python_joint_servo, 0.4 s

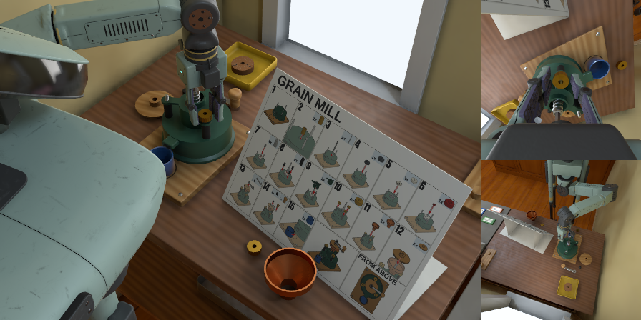R joints -65 110 77 116 66 93 -107, 638 19 147, 0 0 -100, -80 60 0, 36. Torso joints 613. Base. Camera -173 -460 1004, 61 30 -73, 44 -90 -1
arm.servo_j([-1.133, 1.917, 1.338, 2.019, 1.155, 1.618, -1.870])
arm.gripper.move(0.036)
torso.move(0.613)
base.move(0.000, 0.000, 0.000)

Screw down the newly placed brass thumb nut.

arm.servo_j([-1.120, 1.877, 1.316, 2.018, 1.182, 1.659, -2.241])
arm.gripper.move(0.017)
